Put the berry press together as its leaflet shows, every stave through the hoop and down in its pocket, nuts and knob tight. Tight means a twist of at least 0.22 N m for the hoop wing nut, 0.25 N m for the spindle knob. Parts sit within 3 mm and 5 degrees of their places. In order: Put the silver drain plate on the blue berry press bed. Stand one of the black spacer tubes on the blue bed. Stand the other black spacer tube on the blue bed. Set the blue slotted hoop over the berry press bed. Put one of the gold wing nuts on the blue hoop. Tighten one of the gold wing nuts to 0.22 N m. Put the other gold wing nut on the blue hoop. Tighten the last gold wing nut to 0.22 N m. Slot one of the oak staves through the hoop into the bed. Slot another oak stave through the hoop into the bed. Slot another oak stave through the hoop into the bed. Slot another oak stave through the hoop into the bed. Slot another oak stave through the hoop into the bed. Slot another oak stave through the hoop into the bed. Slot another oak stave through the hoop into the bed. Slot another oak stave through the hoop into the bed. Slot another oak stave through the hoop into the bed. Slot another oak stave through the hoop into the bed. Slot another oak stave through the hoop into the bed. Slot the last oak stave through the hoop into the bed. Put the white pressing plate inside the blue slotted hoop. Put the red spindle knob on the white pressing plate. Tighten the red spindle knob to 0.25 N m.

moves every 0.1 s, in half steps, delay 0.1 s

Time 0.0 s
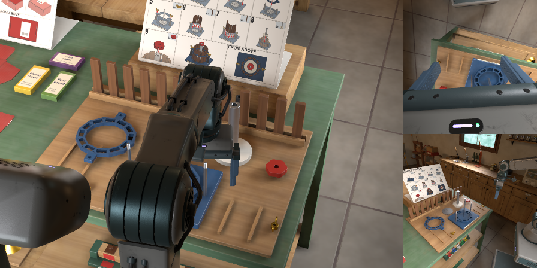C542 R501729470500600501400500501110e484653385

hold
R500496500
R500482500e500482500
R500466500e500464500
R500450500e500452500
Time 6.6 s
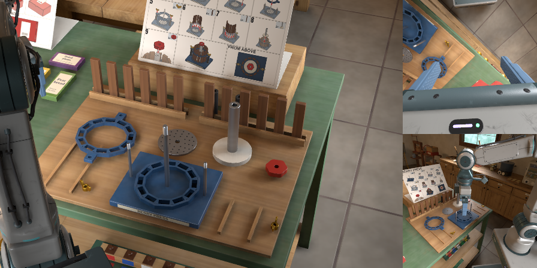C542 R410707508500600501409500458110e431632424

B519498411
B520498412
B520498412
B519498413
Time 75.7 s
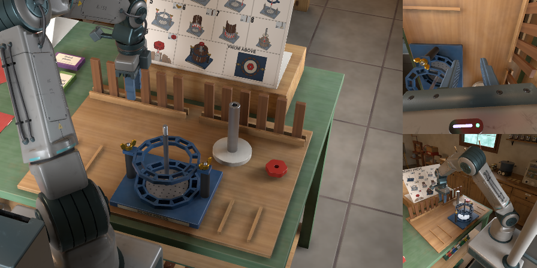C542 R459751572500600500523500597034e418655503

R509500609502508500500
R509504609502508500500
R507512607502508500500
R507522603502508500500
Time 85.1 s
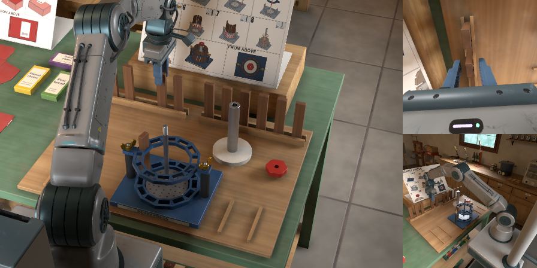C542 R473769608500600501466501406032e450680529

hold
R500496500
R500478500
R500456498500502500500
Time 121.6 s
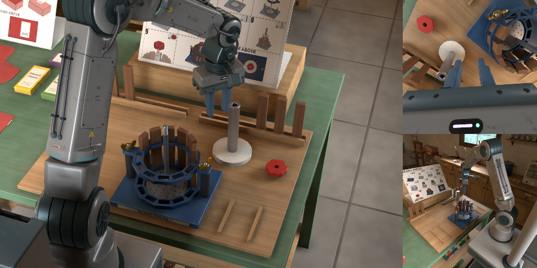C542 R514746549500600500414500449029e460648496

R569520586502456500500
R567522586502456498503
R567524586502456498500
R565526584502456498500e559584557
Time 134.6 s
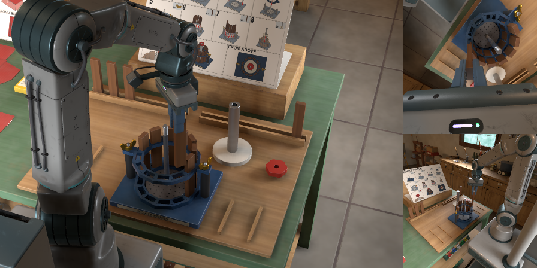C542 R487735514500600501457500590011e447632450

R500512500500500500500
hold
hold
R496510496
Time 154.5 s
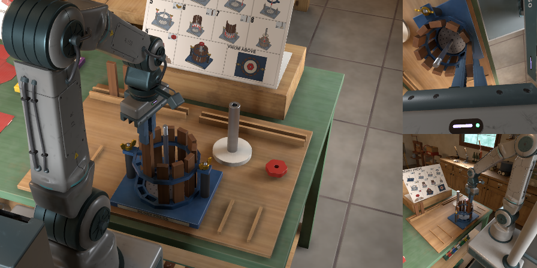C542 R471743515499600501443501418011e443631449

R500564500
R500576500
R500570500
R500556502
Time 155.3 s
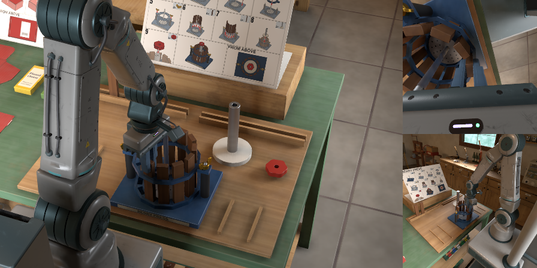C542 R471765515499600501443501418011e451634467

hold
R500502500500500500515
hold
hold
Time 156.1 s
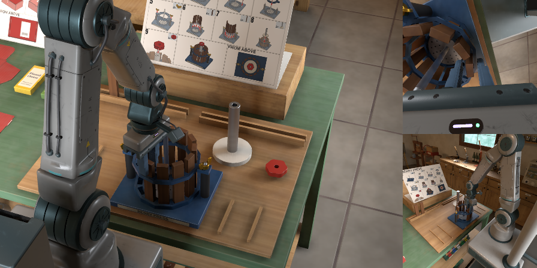C542 R471764515499600501443501418026e451634468

R495436514500496500500
R489428533500494500503
R481438563500492500500
R472456588500492500500
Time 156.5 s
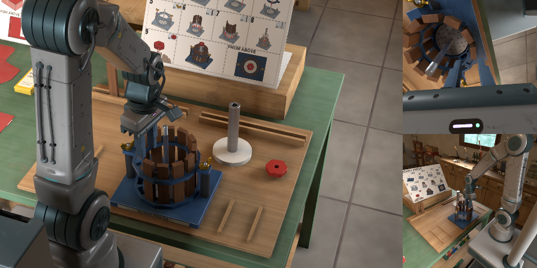C542 R469751520500600502445501417029e447632459

R467476604498492500500
R465488607500492500500
R465498607500492500500
R467502608500492500500
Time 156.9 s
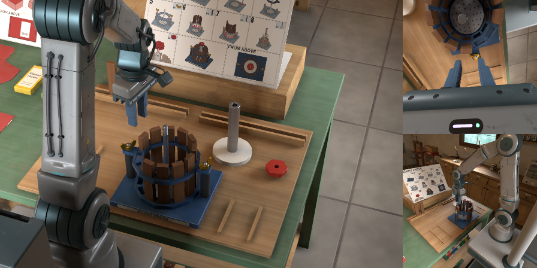C542 R462746543500600501451501413029e449636473

R467508608500494500500
R467510608502494500500
R465512607502492500500
R467514608502492500500
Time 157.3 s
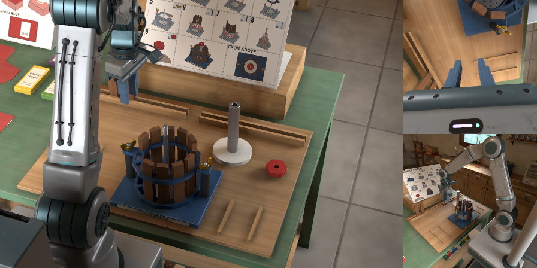C542 R456748562500600501454500411029e450641486

R467518608502494500500
R467518606500494500500
R467518606500494500500
R467518608502494500503
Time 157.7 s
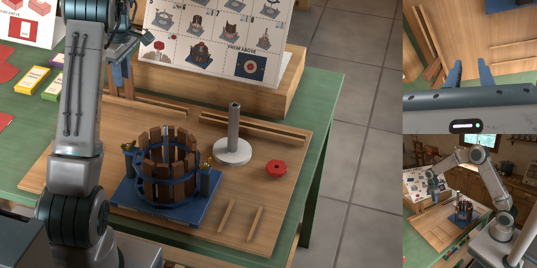C542 R448752587500600500459500409029e450654508

R467518606502494500500
R467520606502492500500
R467522604502492500500
R470524598500494500500
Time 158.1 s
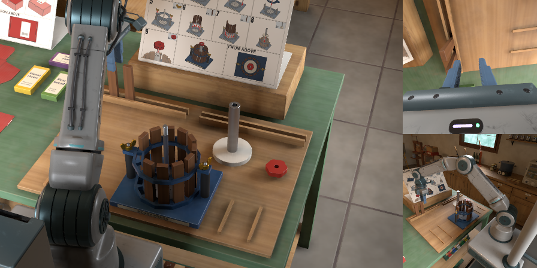C542 R442755606500600500463500407032e448667520

R475526576500496500500
R483524553502496500500
R494514528
R499504510
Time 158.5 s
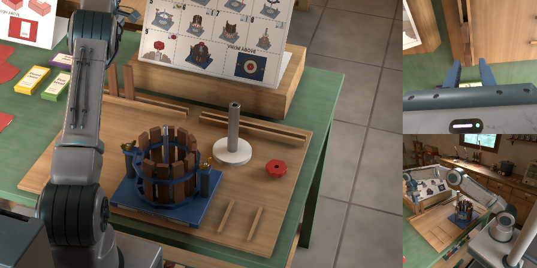C542 R438760620500600500466500406032e444686533

hold
hold
R500516500
R500534500
R500544500
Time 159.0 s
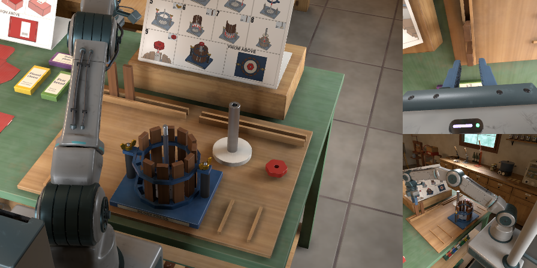C542 R438761621500600501466501406032e444688533

R500540500
R500526498
R500512498
R500502500
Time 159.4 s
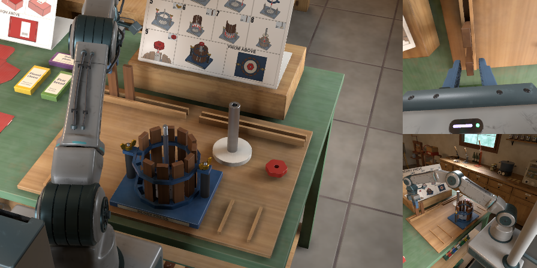C542 R438769620500600501466501406032e444690534

hold
R500500500500500500468
hold
hold
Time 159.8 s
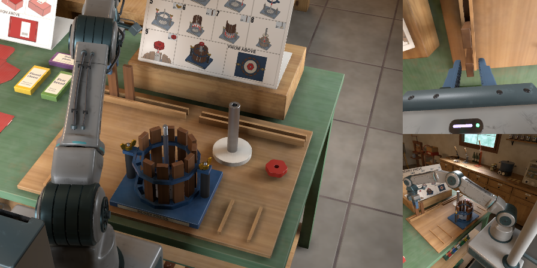C542 R438769620500600501466501406017e444690534

hold
R500496500
R500478500
R500456496
R496442480500504500500
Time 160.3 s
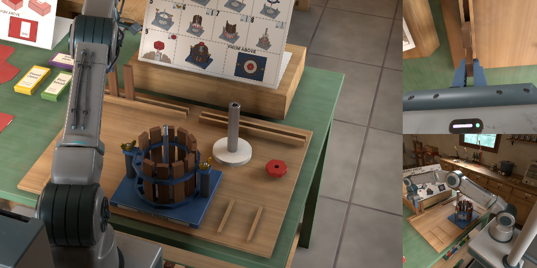C542 R438768620500600501466501406011e444690534

R489438459500510500500
R481434436498516500500
R481432420498520500500e486398433
R484432408498522500500
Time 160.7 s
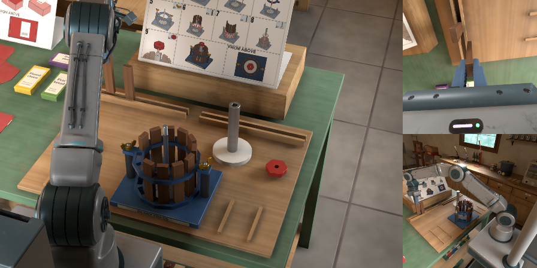C542 R435754611500600501459501409011e443671524

R488434405500522500500
R494438401500522500500
R500444400498524500500
R509448398498524500500
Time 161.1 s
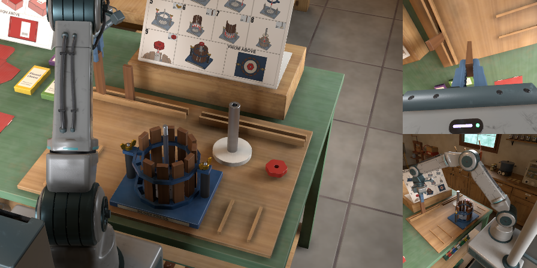C542 R433741592500600502445501417011e441652506

R517454397498522500500
R527462396498522500500
R535470395498522500500
R543478397498522500500
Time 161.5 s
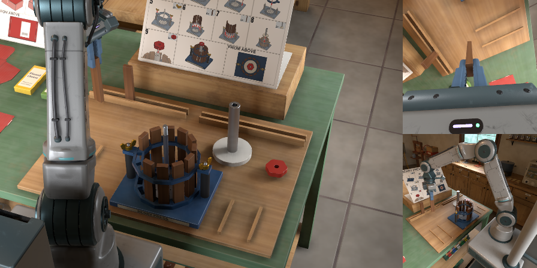C542 R436733573500600501434501425011e442643491

R549486398498522500500
R555494398498522500500
R557500400498522500500
R559508401500522500500
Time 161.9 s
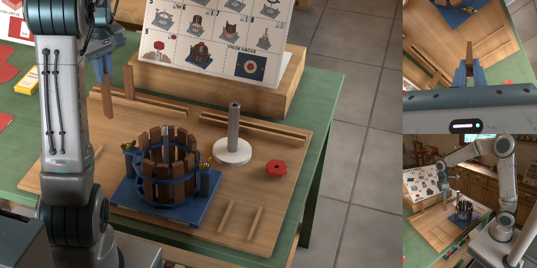C542 R446730550500600501421500438011e443634467

R558514405500522500500
R560520409498522500500
R559524417498520500500
R550522432498516500500
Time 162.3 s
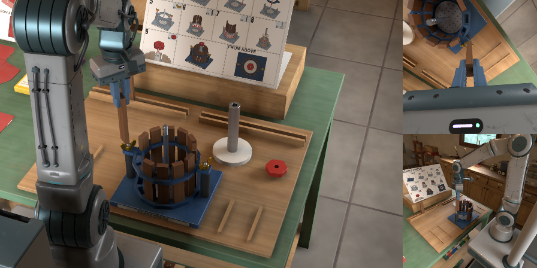C542 R457733532500600501414500450011e443632456

R536518451500512498500
R518510475500506498500
R507504491
hold
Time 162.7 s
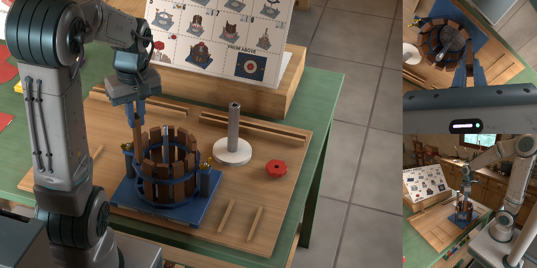C542 R465737522500600501410501457011e443632450

hold
R502512500
R502524500502500502500
R502528500
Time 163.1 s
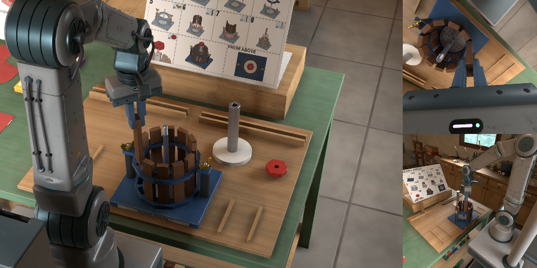C542 R465738522500600501410501457011e443632451

R502524500
R500532498
R500546500
R500564500
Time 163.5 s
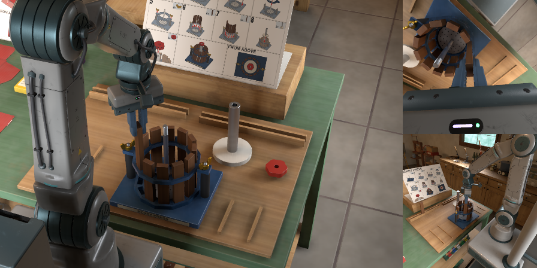C542 R465743522499600502410500457011e444632454

R500576500
R500570500
R498556500
R498542500
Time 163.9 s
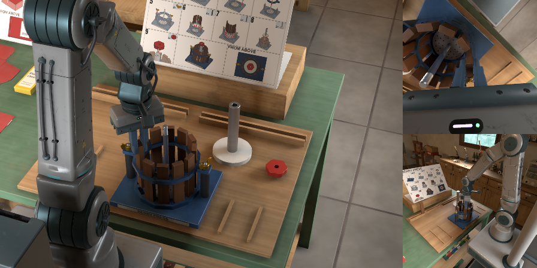C542 R465759522499600501410500457011e447634467

R500534500
R500520500
R500506500
hold
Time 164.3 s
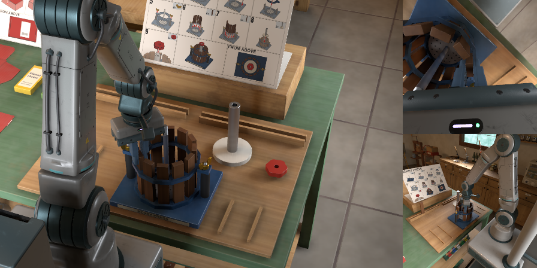C542 R465765522500600501410500457011e448635472

hold
R500502500500500500515
hold
hold
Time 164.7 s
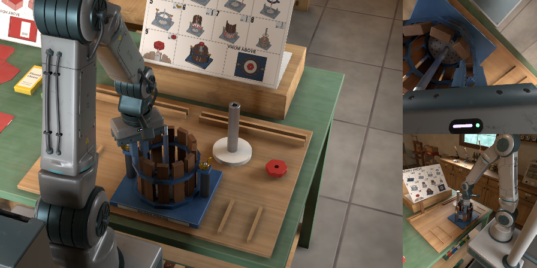C542 R465765522500600502410500457026e448635472

hold
R500496500
R500478500
R500456502
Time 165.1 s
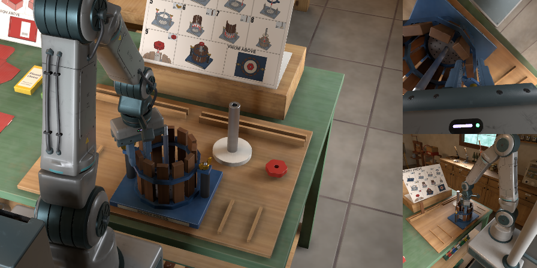C542 R465764522500600502410500457026e448635470

R499436512500492500500
R495428530500482500503
R491436561500476500500
R485454587498472500500
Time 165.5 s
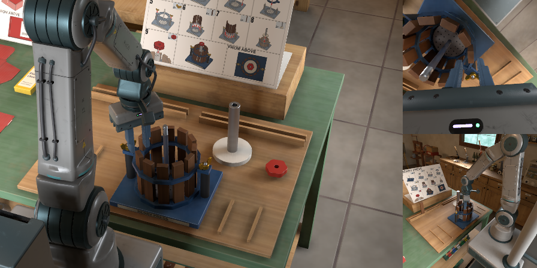C542 R465753524500600502412501452028e446633463

R481476603498472500500
R481490609500472500500
R483500609500474500500
R483506609500476500500
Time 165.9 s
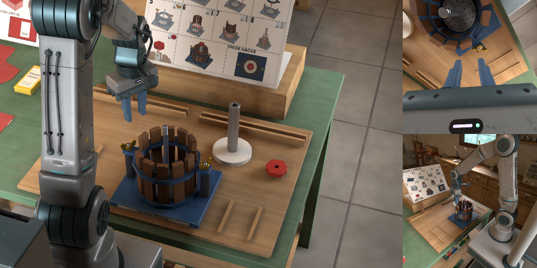C542 R461746546500600501425500434029e447637478

R483510609500478500500
R481514609502478500500
R483516609502478500500e499548584
R483518609502478500503
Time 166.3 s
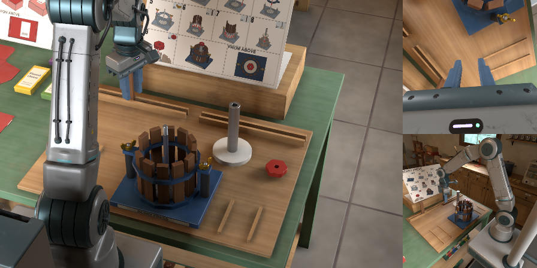C542 R457749569500600500436500423029e449646496

R481518609502480500500
R483520607502480500500
R483522607500478500500
R483524607500478500500
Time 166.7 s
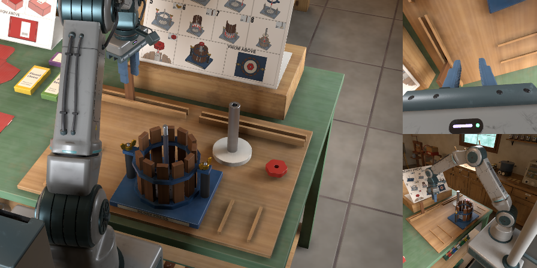C542 R454752591499600500448500414032e449659513

R483524605502478500500
R484526597502480498500
R488526575502482498500
R491526553502486500500
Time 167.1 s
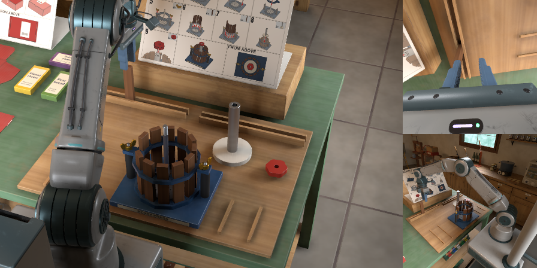C542 R451757609500600500460500408032e448673525

R498514526
hold
R500498502
hold
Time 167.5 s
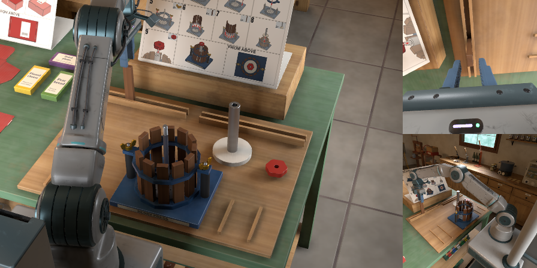C542 R450760616500600501466500406032e448682530

hold
R500518500
R500534498
R500546498
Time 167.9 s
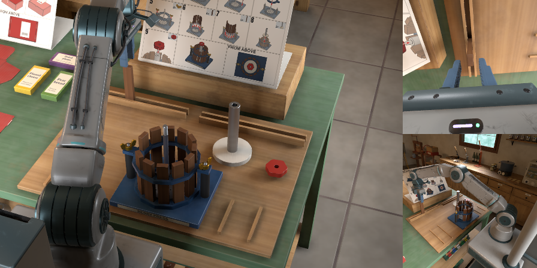C542 R450761616500600501466501406032e448682530

R500540500
R500526500
R500512500500500500468
hold
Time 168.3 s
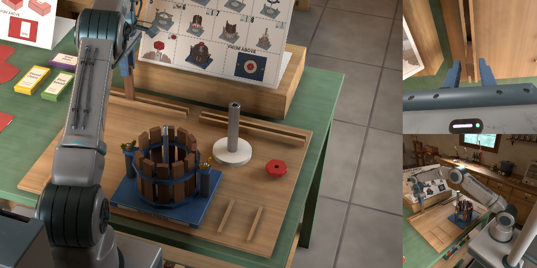C542 R450769616500600501466501406032e448685532

hold
hold
R500496500
R500476500
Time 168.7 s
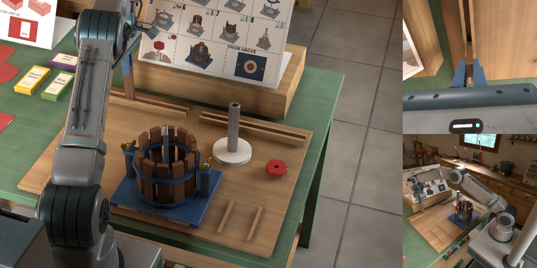C542 R450769616500600501466500406011e448685532

R500454496500502500500
R504440480500510500500
R508438456500520500500
R512438429500532500500
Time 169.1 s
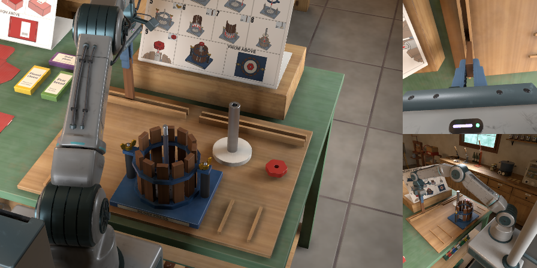C542 R450759612500600501460501408011e448677527

R514440409500538500500
R517444399498542500500
R517448395498542500500
R519450395498542500500
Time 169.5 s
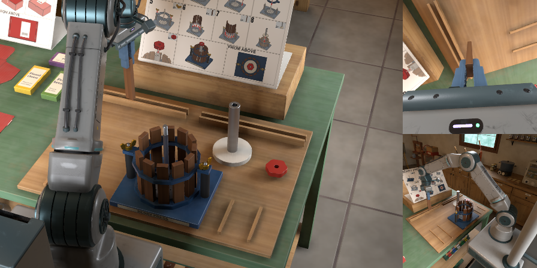C542 R453749596500600501439501421011e448661515

R517450395498540500500
R517452395498540500500
R517454395498540500500
R517454393498540500500
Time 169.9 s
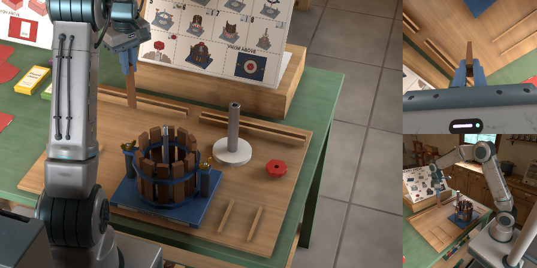C542 R457738572500600501417501445011e446643491

R517454393498542500500
R519456393498544500500
R519460393500544500500
R519466391500546500500
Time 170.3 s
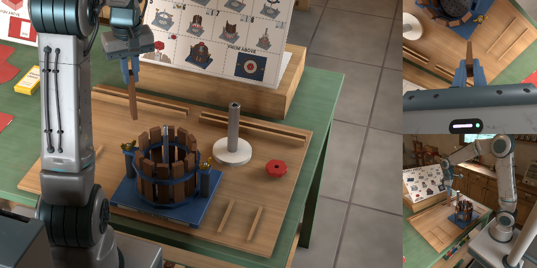C542 R460730552500600501405501469011e445636476

R517478391498550500500
R516506411498548502500
R511534439498540502500
R507552470498524500500
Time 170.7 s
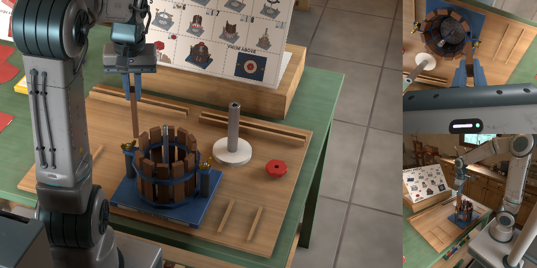C542 R463730531500600501400500504011e444632455

R503550490
R500532498
R500512500
hold
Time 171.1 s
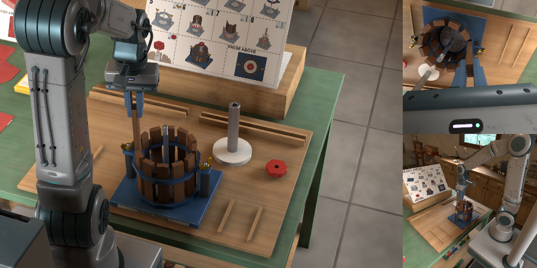C542 R463737530500600501400500508011e444632457

hold
R500512500
R502524498502500502500
R502528498
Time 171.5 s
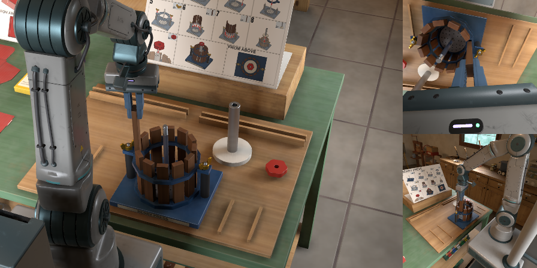C542 R463738530500600501400500508011e444632458

R502524500
R500532500
R500546500
R500564502
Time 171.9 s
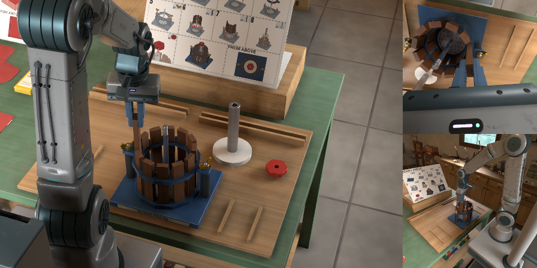C542 R464746530499600501400499508011e445633463

R500576500
R500570500
R500556500
R500542500
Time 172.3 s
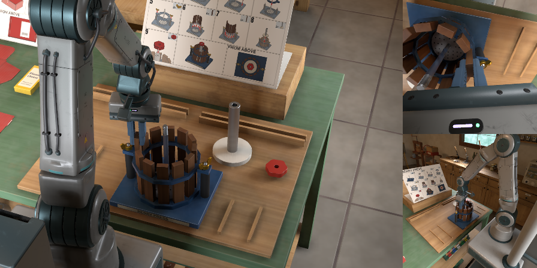C542 R463759530499600501400499508011e446635471

R500534500
R500520500
hold
hold
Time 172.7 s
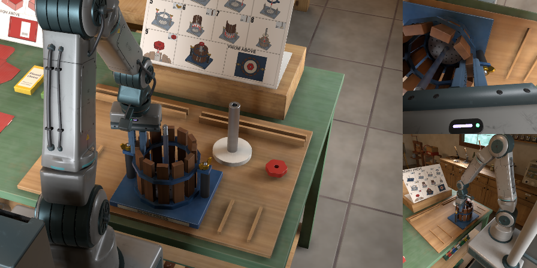C542 R464765530499600501400499508011e447637477

hold
R500502500500500500515
hold
hold
hold
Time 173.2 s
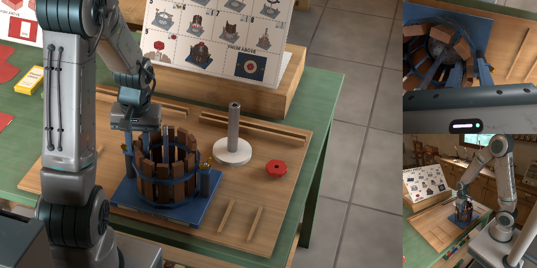C542 R463765530499600501400499508026e447637478

R500486500
R500466500
R502440502500500500504
R508420505
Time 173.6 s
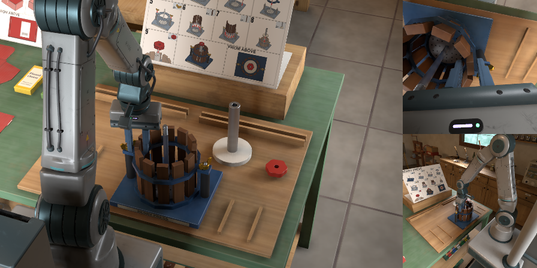C542 R463762530499600501400499508026e447636475

R523412514500500500505
R544412526
R565426538498500500505
R580446549
